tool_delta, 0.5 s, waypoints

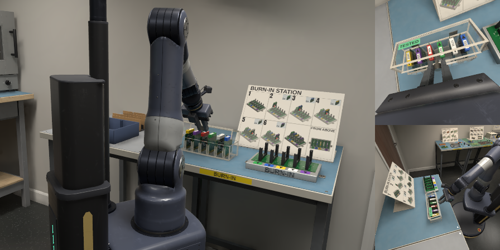R 75 312 1302, 32 79 53, 86 -1 -50, 20. Base. Camera 431, 1 23 97, 100 -4 0

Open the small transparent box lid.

R575501494500490500498 B500500500
